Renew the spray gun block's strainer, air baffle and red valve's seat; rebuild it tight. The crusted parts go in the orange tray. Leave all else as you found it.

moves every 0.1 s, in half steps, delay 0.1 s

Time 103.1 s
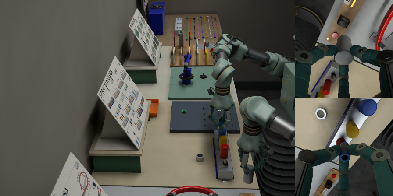C527 R568721598500600501600500491012t500487646i513508646m488507646e584660664 L580718528500600500443500418026t500521646i518489646m482489647e637682494

R508564394i490494495m511496495
R506554425
R503540449
R502524471
R502512486
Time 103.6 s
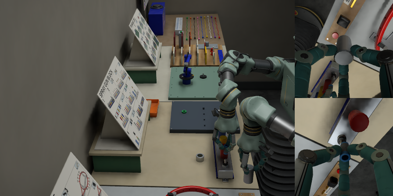C527 R569733579500600500600500491012t500487646i513508646m488508646e588669647 L580718528500600500443500418026t500521646i518489646m482489647e636682494

hold
hold
hold
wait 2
R503496506m510494495
hold
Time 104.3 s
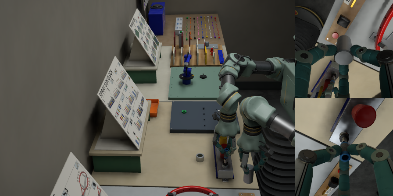C527 R569734578500600500600500491012t500487646i513508646m488507646e588670646 L580718528500600500443500418026t500521646i518489646m482489647e636682494

hold
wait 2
R501504504
R501510504
R501514504
R500512502
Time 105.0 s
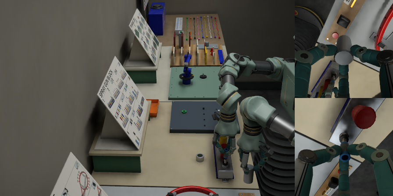C527 R569735578500600500600500491012t500487646i513508646m488507646e587671647 L580718528500600500443500418026t500521646i518489646m482489647e636682494

hold
hold
hold
hold
R503508504
R503518504
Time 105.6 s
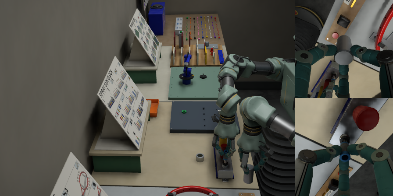C527 R569737578500600500600500491012t500487646i513508646m488507646e587671646 L580718528500600500443500418026t500521646i518489646m482489647e636682494

R503526504
R503522504
R503514504
hold
hold
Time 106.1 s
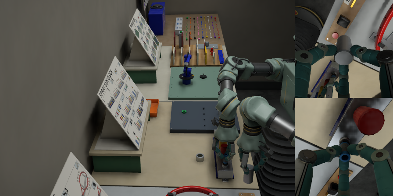C527 R568741578500600500600500491012t500487646i513508646m488507646e586674647 L580718528500600500443500418026t500521646i518489646m482489647e636682494

hold
Rt500503498i495497497m506497497
Rt500501500i500500501m501500500
Rt500499500i501501500m499501500
Rt500497500i502501500m498501500
Rt500496500i503502500m497502500 Li479512488m522511487
Rt500491500i507504500m493504500
Rt500491500m492505500
Ri505503500
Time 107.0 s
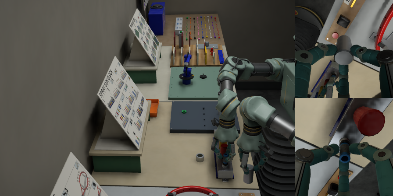C527 R568741578500600500600500491026t500479646i519511646m482510646e586674647 L580718528500600500443500418026t500521646i519490646m483489646e636682494

Rt500497500m497502500
hold
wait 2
R502486502 Li479510489m521512488
R504468501
R505452507
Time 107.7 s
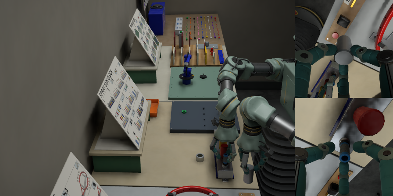C527 R568740578500600500600500491035t500475646i522513646m478513646e586673646 L580718528500600500443500418026t500521646i519489646m483489646e636682494

R505448520
R506450546
R510454575
R512458605
R515464625
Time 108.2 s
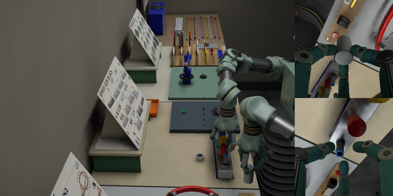C527 R569731587500600500600500491035t500475646i522513646m478513646e584665657 L580718528500600500443500418026t500521646i518489646m482489646e636682494

R514470635
R516476637
R516480637
R516484639
R516490639
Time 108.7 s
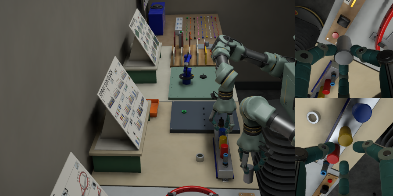C527 R572726614499600499600501491035t500475646i522513646m478513646e581659685 L580718528500600500443500418026t500521646i518489646m482489646e637682494

R516498639
R515506629
R513514611
R511524583
R507536552
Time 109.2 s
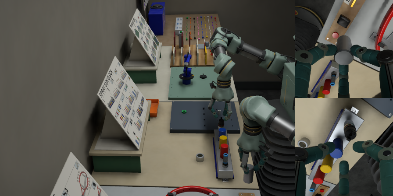C527 R574728639500600499600500491035t500475646i522513646m478513646e583660709 L580718528500600500443500418026t500521646i518489646m482489646e637682494

R503544526
R503550510
R503542504
hold
hold
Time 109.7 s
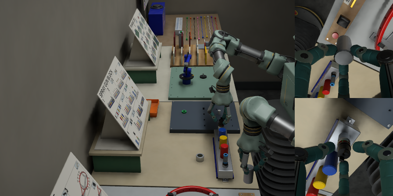C527 R575736642500600500600500491035t500475646i522513646m478513646e582665711 L580718528500600500443500418026t500521646i518489646m482489646e637682494

hold
R502498502
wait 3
Rt500504500i496498500m504498500
hold
Rt500504500i496498500m504498500
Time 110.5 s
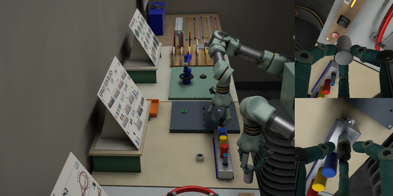C527 R575737642500600500600500491032t500477646i521512646m479512647e582665711 L580718528500600500443500418026t500521646i518489646m482489646e637682494

Rt500504500i496498500m504497500
Rt500504500i496498500m504497500
Rt500504500i496498500m504497500
Rt500504500i496497500m504497500
Rt500501500i498499499m503499499
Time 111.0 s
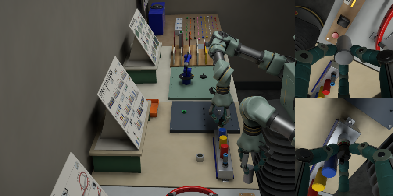C527 R575737642500600500600500491020t500482647i516509647m484509647e582665711 L580718528500600500443500418026t500521646i518489646m482489646e637682494

Rt500504498i494496497m507496496
Rt500507496i490494494m511494494
R502492502t500508496i489494494m511494494
R502478502m510494495
R502462502i490495495
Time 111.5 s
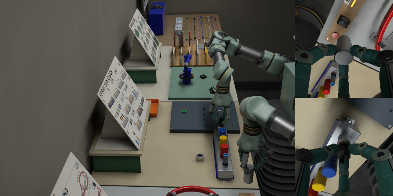C527 R575736642500600500600500491018t500483646i515508646m485508646e582665711 L580718528500600500443500418026t500521646i518489646m482489646e637682494

R500452502t500505498i494497497m506496497
R490456503
R476466503
R454492504i493496497
R432526505
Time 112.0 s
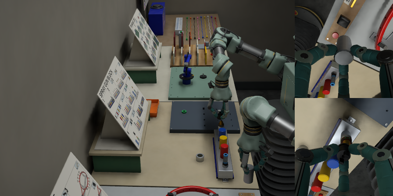C527 R571729642500600500600500491019t500482646i515509646m485508646e584661711 L580718528500600500443500418026t500521646i518489646m482489646e637682494

R418562507
R416590507
R426606508
R442616506t500506497i492495496m508495496
R460612505t500507497i490495495m509494495
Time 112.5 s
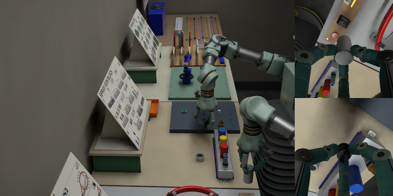C527 R555746643501600500600499491019t500483646i515509646m485508646e578672708 L580718528500600500443500418026t500521646i518489646m482489646e637682494

R476596503t500508497i490494495m510494495
R490574503
R498550502
R500530502
Rt500506497i492496496m508495496
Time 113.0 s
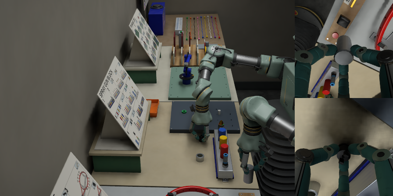C527 R552761643500600500600500491018t500483646i515508646m485508646e576683707 L580718528500600500443500418026t500521646i518489646m482489646e637682494

Rt500505498i493497497m506496497 Lt501486493i478510488m520512488
hold
hold
Rt500503499i497498499m503498499
Rt500500499i500499500m501500500
Rt500499500i501501500m499501500
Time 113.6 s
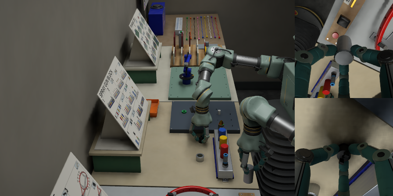C527 R552762643500600500600500491021t500481646i516509647m484509647e576683707 L580718528500600500443500418026t500521646i518489646m482490646e637682494

Rt500497500i502501500m498501500
Rt500496500i503502500m497502500
Rt500494500i505503500m494503500
Ri505503500m495503500
Rt500497500
hold
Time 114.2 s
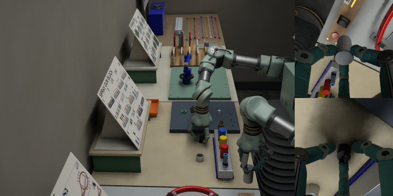C527 R552762643500600500600500491034t500475646i522513646m478513647e576683707 L580718528500600500443500418026t500521646i518489646m482490646e637682494

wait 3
R502486502
R502468502 Lt501485494i479511488m521511488
R506442501
R510420503
R524404501
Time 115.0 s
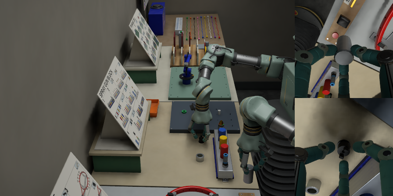C527 R552755643500600500600500491035t500475646i522513646m478513647e577679707 L580718528500600500443500418026t500521646i518489646m482490646e637682494

R542392500
R564392499
R583396499
R591416498
R589440498
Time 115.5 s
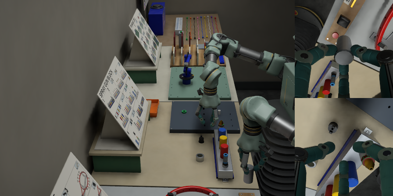C527 R564735642499600500600501491035t500475646i522513646m478513647e582665710 L580718528500600500443500418026t500521646i518489646m482490646e637682494

R572472498
R552502499
R530526500
R516542500
R508540501
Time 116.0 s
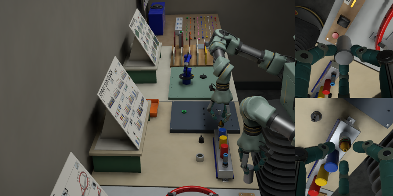C527 R574735642500600500600500491035t500475646i522513646m478513647e582664711 L580718528500600500443500418026t500521646i518489646m482490646e637682494

R504528501
hold
hold
hold
hold
Rt500504500i496497500m505497500
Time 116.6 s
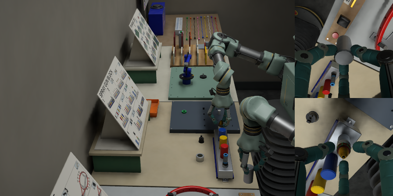C527 R575738642500600500600500491035t500475646i522513646m478513647e581667711 L580718528500600500443500418026t500521646i518489646m482490646e637682494

hold
Rt500504500i496498500
Rt500504500i496498500m505497500
Rt500504500i496498500m505497500
Rt500504500i496498500m505497500
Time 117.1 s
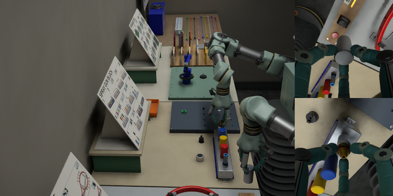C527 R575738642500600500600500491021t500481646i517510647m485509647e581667711 L580718528500600500443500418026t500521646i518489646m482490646e637682494

Rt500504501i496497500m505497500
Rt500504501i496497500m505497500
Rt500502500i496497500m501499499
Rt500503498i497498498m504498497
Rt500506496i493496495m509495495
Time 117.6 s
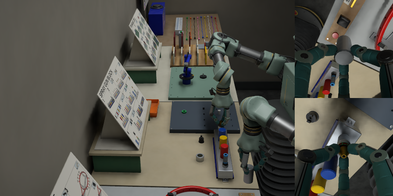C527 R575738642500600500600500491014t500484647i513507647m488507647e581667711 L580718528500600500443500418026t500521646i518489646m482490646e637682494

Rt500505497i494497496m508496496
R502490502m507496497
R503476504
R500462502
R500456500 Lt501485493i479512489
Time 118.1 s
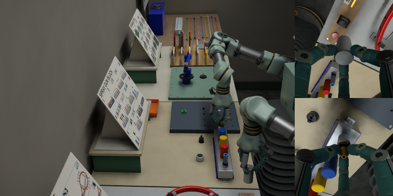C527 R575736642500600500600500491013t500485646i513508646m488506647e582665711 L580718528500600500443500418026t500521646i518489646m482490646e637682494

R489462493
R471474482
R449498464t500505498i494496497m508496496
R427526449
R414556443i493496497
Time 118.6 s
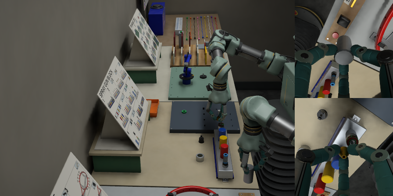C527 R568733637500600500600500491013t500485646i513507646m489506647e581664706 L580718528500600500443500418026t500521646i519490647m482490646e637682494

R412580443
R423596450t500506498i492496496m508496496
R438608460m509496496
R458606471i492495496
R476596483t500506497
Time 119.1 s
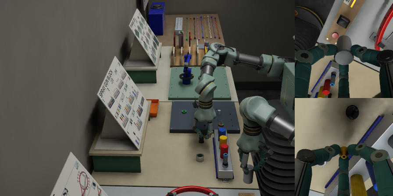C527 R552752627501600500600499491013t500485646i513508646m489506647e575677692 L580718528500600500443500418026t500521646i519490647m482490646e637682494

R489574493m509496495
R498552498
R500530502
hold
hold
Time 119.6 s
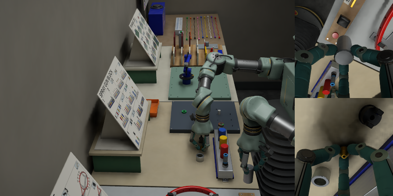C527 R551763626500600500600500491013t500485646i513507646m489506646e573685690 L580718528500600500443500418026t500521646i519490647m482490646e637682494

R502498502
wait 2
Rt500503499i496498498m504498498
Rt500501500i499500500m501500500
Rt500498500i501501500m499501500 Lt501485493i478511488m520511489
Rt500497500i502501500m498501500
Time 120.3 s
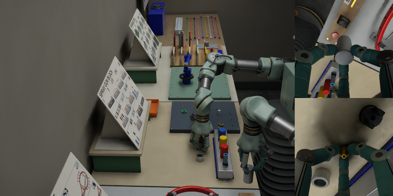C527 R551763626500600500600500491015t500484647i514508647m488507647e573685690 L580718528500600500443500418026t500521646i519490647m482490646e637682494

Rt500496500i503502500m497502500
Rt500493500i507504500m491505500
Rt500491500i510506500m489506500
Ri509506500m491505500
Ri504503500
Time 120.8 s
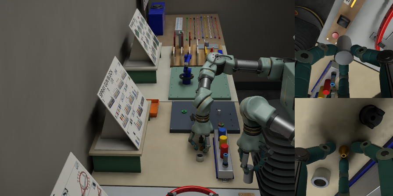C527 R551763626500600500600500491036t500474647i523513646m478512646e573685690 L580718528500600500443500418026t500521646i518490647m482490646e637682494

Rt500499500m498501500
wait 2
R502486502
R502468502
R507438505i499499500
R513412508
